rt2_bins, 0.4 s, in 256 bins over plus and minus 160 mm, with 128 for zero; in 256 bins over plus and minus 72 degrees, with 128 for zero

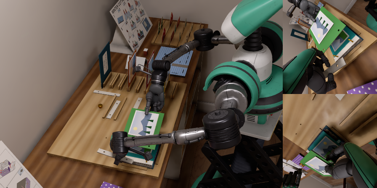R 364 262 949, -27 95 -15, 6 -14 -99, 1, tips 14 39 124, 23 55 125, 6 54 125, -10 43 56, -22 41 51. L 347 501 910, 29 8 -95, -26 96 0, 9, tips 17 -30 106, 18 -63 108, 6 -45 65, -10 -42 58, -22 -41 53. Base. Camera -207 1284 1923, 41 -69 -60, -86 -51 0

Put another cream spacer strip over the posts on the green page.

0 124 132 110 128 130 127 255 128 128 128 128 128 128 128 128 128 128 128 128 128 128 128 128 128 128 128 128 128 240 128 128 128 128 128 128 128 128 128 128 128 128 128 128 128 128 128 128
